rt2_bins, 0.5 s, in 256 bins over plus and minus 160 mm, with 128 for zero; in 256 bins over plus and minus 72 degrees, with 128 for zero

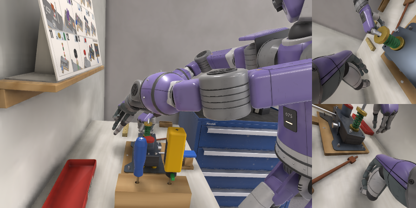R 444 -374 1, 0 0 -100, 81 59 0, 0, tips 18 36 106, 19 55 108, 7 44 67, -10 41 60. L 581 -206 98, 50 1 -87, -3 100 0, 20, tips 15 -29 125, 24 -64 126, 6 -64 125, -10 -40 66. Base. Camera 552 501 403, -16 -95 -26, -99 14 9

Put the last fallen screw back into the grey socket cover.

0 128 128 134 128 128 128 255 128 128 128 128 128 128 128 128 128 128 128 128 128 128 128 128 128 128 203 128 128 128 128 128 128 128 128 128 128 128 128 128 128 128
